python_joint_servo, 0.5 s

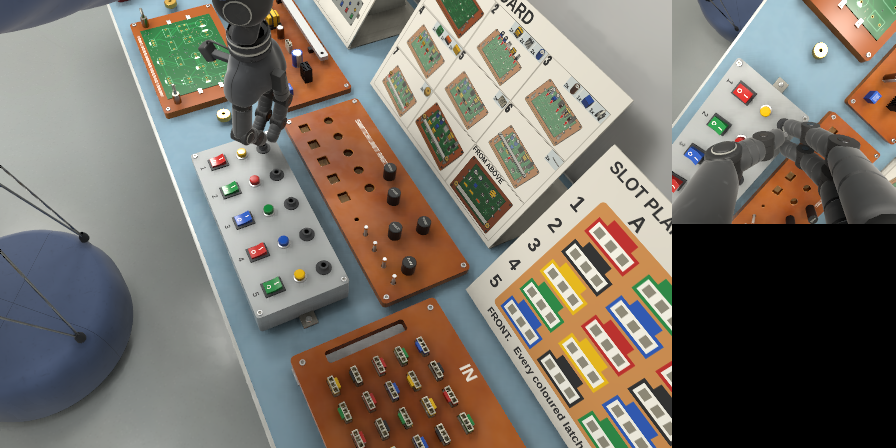R joints -29 126 24 120 -61 22 113, 629 -445 94, 3 7 -100, 87 50 6, 0, tips 0 -10 176, 15 9 178, -15 5 177. Torso joints 566. Base. Camera 393 -1055 779, 30 48 -83, 85 -52 1
arm.servo_j([-0.514, 2.202, 0.420, 2.092, -1.059, 0.389, 1.972])
arm.gripper.move(0.000)
arm.move_thumb(0.000, -0.010, 0.176)
arm.move_index(0.015, 0.009, 0.178)
arm.move_middle(-0.015, 0.005, 0.177)
torso.move(0.566)
base.move(0.000, 0.000, 0.000)

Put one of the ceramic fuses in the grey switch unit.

arm.servo_j([-0.523, 2.200, 0.418, 2.091, -1.052, 0.379, 1.972])
arm.move_thumb(0.000, -0.008, 0.176)
arm.move_index(0.015, 0.004, 0.177)
